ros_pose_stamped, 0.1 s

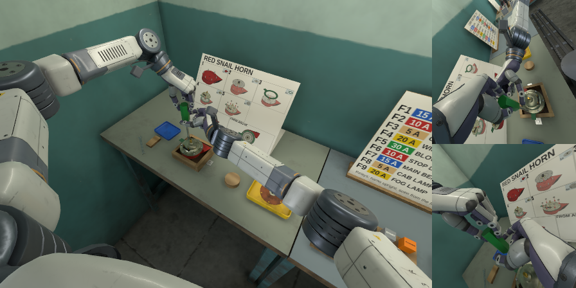R 591 357 164, -4 95 -31, 100 4 0, 22, tips 15 21 124, 15 73 125, 7 43 74, -10 41 66, -22 39 60. L 592 359 206, 0 0 -100, -19 98 0, 12, tips 16 -26 124, 15 -62 125, 7 -45 63, -10 -43 56, -22 -42 51. Base. Head 24 48. Camera 121 33 646, 61 27 -74, 41 -91 0
right_pose: {position: {x: 0.5908, y: 0.3572, z: 0.1643}, orientation: {x: -0.560, y: -0.584, z: -0.406, w: 0.425}}
right_gripper: {position: 0.0223}
right_thumb: {thumb_x: 0.0150, thumb_y: 0.0208, thumb_z: 0.1241}
right_index: {index_x: 0.0151, index_y: 0.0731, index_z: 0.1254}
right_middle: {middle_x: 0.0065, middle_y: 0.0430, middle_z: 0.0741}
right_ring: {ring_x: -0.0102, ring_y: 0.0405, ring_z: 0.0658}
right_little: {little_x: -0.0217, little_y: 0.0387, little_z: 0.0595}
left_pose: {position: {x: 0.5923, y: 0.3590, z: 0.2063}, orientation: {x: -0.093, y: 0.996, z: 0.001, w: 0.001}}
left_gripper: {position: 0.0121}
left_thumb: {thumb_x: 0.0155, thumb_y: -0.0264, thumb_z: 0.1243}
left_index: {index_x: 0.0153, index_y: -0.0622, index_z: 0.1255}
left_middle: {middle_x: 0.0068, middle_y: -0.0448, middle_z: 0.0626}
left_ring: {ring_x: -0.0104, ring_y: -0.0426, ring_z: 0.0559}
left_little: {little_x: -0.0221, little_y: -0.0421, little_z: 0.0509}
base: {forward: 0.0000, left: 0.0000, turn_left: 0.000}
head: {pan: 0.420, tilt: 0.838}

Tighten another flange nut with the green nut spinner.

right_pose: {position: {x: 0.5909, y: 0.3571, z: 0.1644}, orientation: {x: -0.560, y: -0.584, z: -0.406, w: 0.425}}
right_gripper: {position: 0.0227}
right_thumb: {thumb_x: 0.0151, thumb_y: 0.0206, thumb_z: 0.1241}
right_index: {index_x: 0.0151, index_y: 0.0728, index_z: 0.1254}
right_middle: {middle_x: 0.0065, middle_y: 0.0431, middle_z: 0.0743}
right_ring: {ring_x: -0.0102, ring_y: 0.0406, ring_z: 0.0658}
right_little: {little_x: -0.0214, little_y: 0.0387, little_z: 0.0596}
left_pose: {position: {x: 0.5918, y: 0.3577, z: 0.2063}, orientation: {x: 0.155, y: 0.988, z: 0.001, w: 0.001}}
left_gripper: {position: 0.0000}
left_thumb: {thumb_x: 0.0162, thumb_y: -0.0400, thumb_z: 0.1211}
left_index: {index_x: 0.0173, index_y: -0.0498, index_z: 0.1217}
left_middle: {middle_x: 0.0068, middle_y: -0.0448, middle_z: 0.0625}
left_ring: {ring_x: -0.0106, ring_y: -0.0428, ring_z: 0.0556}
left_little: {little_x: -0.0214, little_y: -0.0413, little_z: 0.0509}
head: {pan: 0.418, tilt: 0.837}
